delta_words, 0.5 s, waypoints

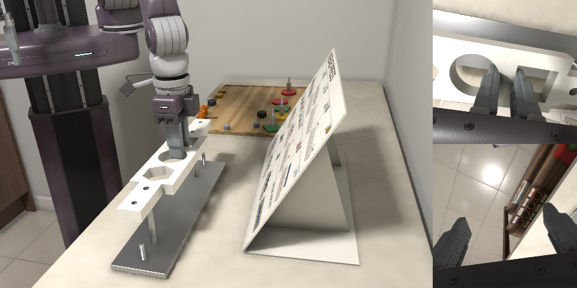R -448 154 753, 0 100 0, 94 0 35, 94. L -93 342 714, 1 100 0, 28 0 96, 19. Base. Camera 465, -2 42 91, 100 6 0

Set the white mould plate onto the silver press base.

R right 0 L down 50 tipaway 0 close 19 B500500500
